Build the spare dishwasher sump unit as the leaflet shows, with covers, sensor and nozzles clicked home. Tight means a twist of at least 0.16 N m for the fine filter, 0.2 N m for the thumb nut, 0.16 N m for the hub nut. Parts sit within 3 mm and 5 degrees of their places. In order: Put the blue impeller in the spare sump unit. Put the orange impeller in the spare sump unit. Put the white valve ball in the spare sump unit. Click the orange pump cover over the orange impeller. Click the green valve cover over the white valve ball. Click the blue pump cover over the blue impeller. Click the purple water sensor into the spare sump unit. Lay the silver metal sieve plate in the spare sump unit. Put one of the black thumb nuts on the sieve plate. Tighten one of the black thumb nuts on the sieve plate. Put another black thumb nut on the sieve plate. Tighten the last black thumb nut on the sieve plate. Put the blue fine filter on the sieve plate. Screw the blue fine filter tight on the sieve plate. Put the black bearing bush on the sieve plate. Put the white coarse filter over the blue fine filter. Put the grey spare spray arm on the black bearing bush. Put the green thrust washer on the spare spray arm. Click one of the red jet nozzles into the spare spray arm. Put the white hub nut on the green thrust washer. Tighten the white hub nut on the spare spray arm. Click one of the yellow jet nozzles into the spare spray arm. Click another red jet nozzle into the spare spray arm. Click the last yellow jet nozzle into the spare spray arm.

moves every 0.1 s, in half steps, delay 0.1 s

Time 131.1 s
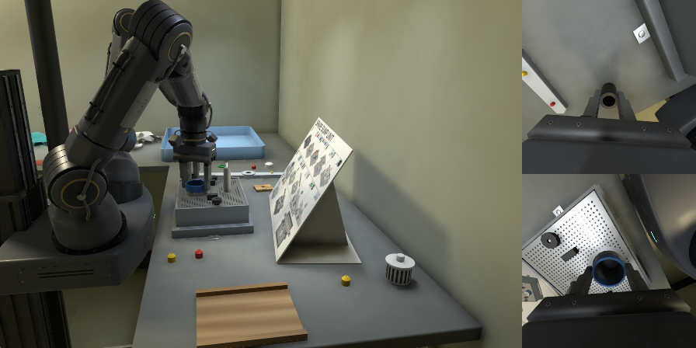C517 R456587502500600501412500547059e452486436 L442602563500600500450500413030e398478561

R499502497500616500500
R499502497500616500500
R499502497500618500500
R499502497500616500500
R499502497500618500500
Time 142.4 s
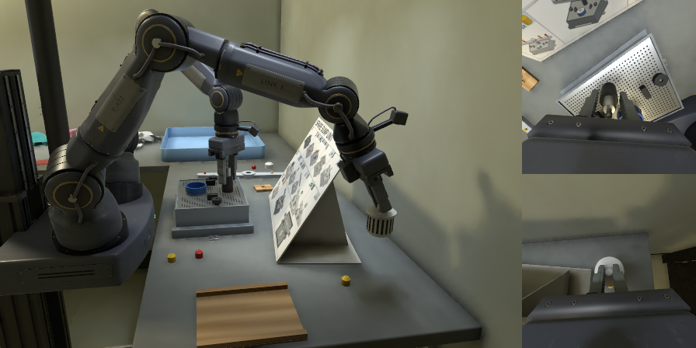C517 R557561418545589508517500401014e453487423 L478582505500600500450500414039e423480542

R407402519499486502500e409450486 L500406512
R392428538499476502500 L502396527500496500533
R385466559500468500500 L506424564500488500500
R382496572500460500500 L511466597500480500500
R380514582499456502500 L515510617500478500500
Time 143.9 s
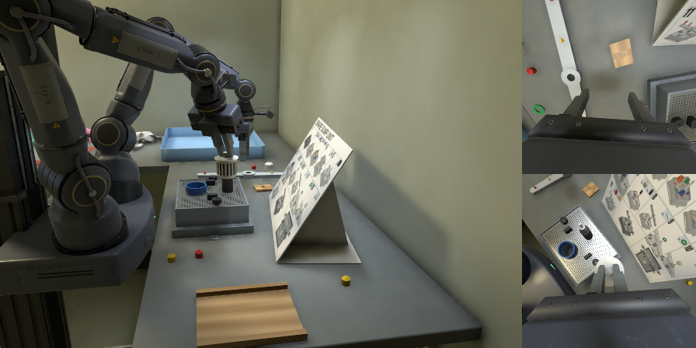C517 R476556475514589543595500469014e410478404 L488586575499600500493500400072e424486563

R414530611500442500500 L513548601501480498500
R423532605502448501500 L508542572501486498500
R431536591502454501500 L504536541500492500500
R457540556500470500500 L502518516
R484538521
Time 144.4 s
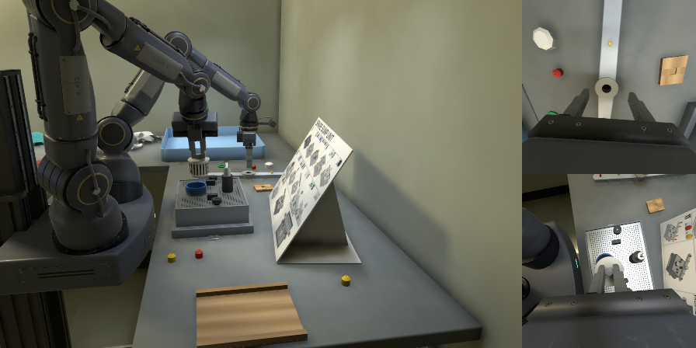C517 R456565501494589545599500515014e421475419 L491598595500600499506499400072e432494569

R497524501502498501500 L499498497
R499508497
hold
hold
hold
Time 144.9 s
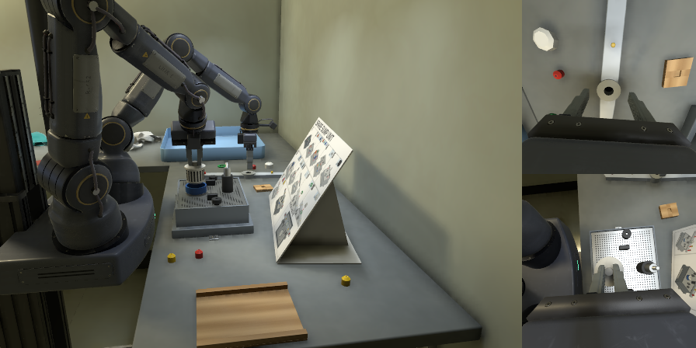C517 R455569503492589545599500517014e423475421 L491598595500600500506500400072e432494569

hold
hold
R499500497 L498496496
hold
R498500496
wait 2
R500502500 L496524500501500498500
R500508500e500498512 L493548500
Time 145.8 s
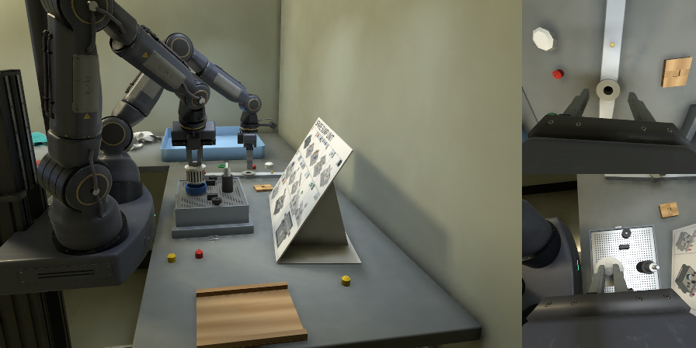C517 R455570502492589545599500517014e423475421 L491599595500600500506500400072e432494569

R500514500 L493550500
R498520499 L497536498500500500460
R497530498 L498518496500500500460
R497540498 L498504499500500500460
R498544499 L498498499500500500460
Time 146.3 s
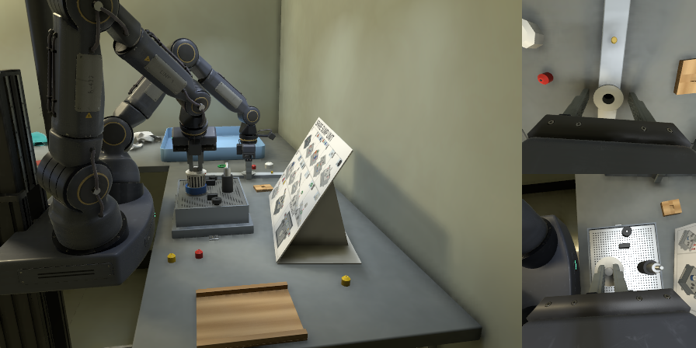C517 R455576502492589545599500517014e426475425 L490608595500600500506500400061e436498571

R499540497 L498498499500500500460
R498526496 L499498497500500500490
L498498499500500500490
L498498499500500500490
R498498499
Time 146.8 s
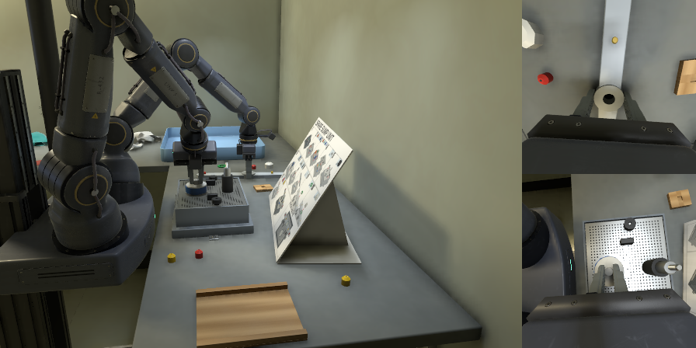C517 R456583502492589545599500517014e430476428 L490608595500600500506500400051e435498571

hold
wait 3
R498498499500500500510 L498464496
R498498499500500500508 L495428490500504500500
L483402463501516498500
L469402430500530500500
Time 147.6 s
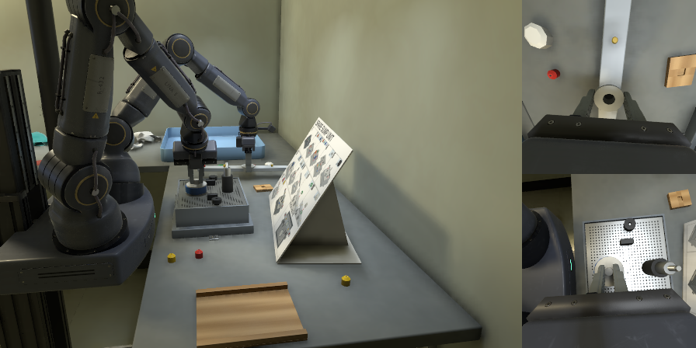C517 R456582503492589545599500517024e429476428 L489596592500600500501500400051e429491568

L458416404500542500500
R499494494 L452438390500548500500
R502476482498500499500 L451448380500552500500
R504458464497500498500 L452452376499554502500
R507454431485500497500 L460454374499556502500
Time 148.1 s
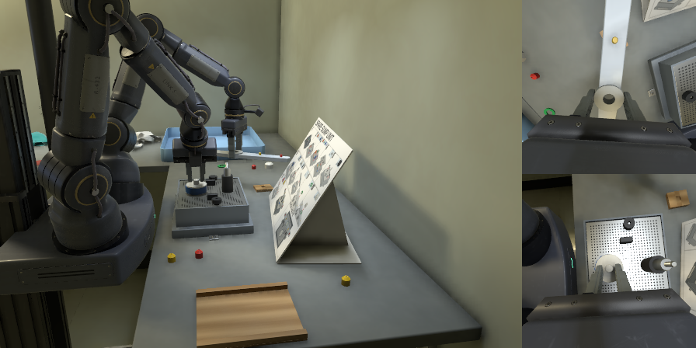C517 R456578499493590544599500517022e426475424 L477579563501600500458500409051e409480561

R509458401472500496500 L470452373500558500500
R512464382464500493500 L481450371500560500500
R511470376459500493500 L493450371499560502500
R512476379459502493500 L506450373499560502500
R512478389464500493500 L513452373499560502500
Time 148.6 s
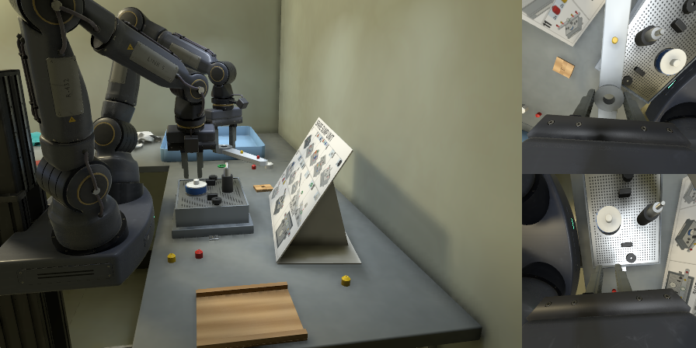C517 R459569470498599515599500517022e414476409 L473566530500600500417500444051e406478556

R508492414472500496500 L520458370498562499500
R503506447481500497500 L520474380498558499500
R501508477 L516508420498540499500
L507540459500520500500
L500546488
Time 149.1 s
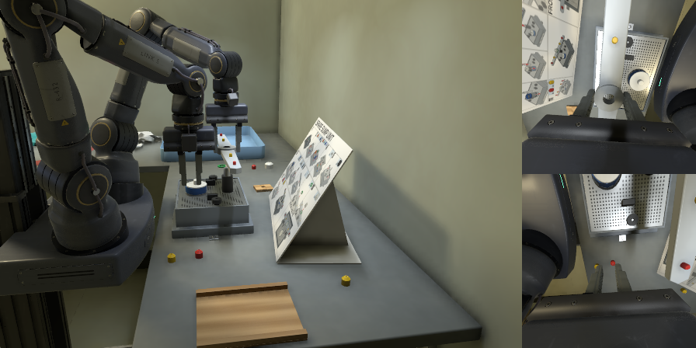C517 R461569457500600501599500517022e411477405 L478566505500600500401500483051e418479549

L498536499
L498520503498500499500
hold
hold
hold
